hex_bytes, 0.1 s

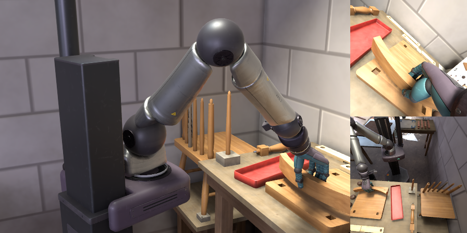R 379 514 1086, -1 100 2, 87 0 49, 19, tips 15 27 125, 21 62 126, 5 60 125, -13 57 122, -28 57 110. Base. Camera 595, 0 27 96, 100 1 0

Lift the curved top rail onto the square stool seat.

7F87FE848800800800F65811801802800800800800800800800800800800800800800800800
